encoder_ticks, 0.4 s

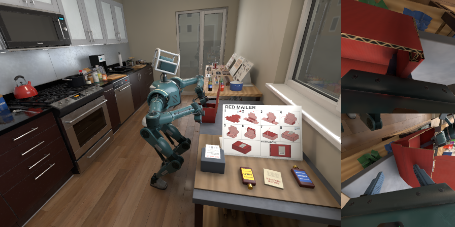R joints 89 76 -88 128 121 -52 40, 360 -147 93, 7 74 -67, -5 67 74, 77. L joints 94 54 -98 140 63 -85 92, 373 180 23, 41 3 -91, -7 100 0, 9. Torso joints 255. Base. Camera 525 -1271 648, -31 85 -42, 95 32 -6
3060,2912,1041,3501,3427,1459,2501,77,3117,2668,928,3642,2769,1077,3089,9,255,0,0,2048

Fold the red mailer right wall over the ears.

3133,2769,989,3535,3208,1538,2781,63,3138,2668,911,3645,2773,1086,3090,7,252,0,0,2048
